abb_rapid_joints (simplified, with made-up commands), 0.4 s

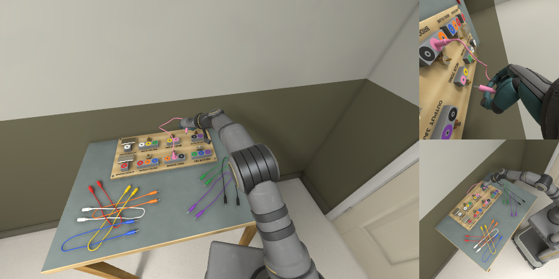R joints -34 47 -15 70 84 41 -129, 595 365 121, 49 25 -83, -5 96 26, 1, tips 13 28 90, 16 46 91, 5 37 53. Torso joints 540. Base. Camera 20 171 654, 69 10 -71, 15 -99 0
MoveAbsJ [-34.0,46.7,-14.6,69.8,83.5,40.7,-128.6], v10, fine, tool0;
g_MoveTo 1.5;
Set_thumb [12.8,27.7,90.3];
Set_index [15.6,46.2,91.2];
Set_middle [5.4,37.4,53.0];
Set_torso [540.4];
Set_base [0.0,0.0,0.0];

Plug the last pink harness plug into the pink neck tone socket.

MoveAbsJ [-36.8,57.3,-9.7,59.3,86.5,32.1,-154.9], v200, fine, tool0;
g_MoveTo 0.0;
Set_thumb [14.8,38.1,85.3];
Set_index [18.1,36.2,85.2];
Set_middle [5.3,37.4,53.8];
Set_base [-0.1,0.0,0.0];
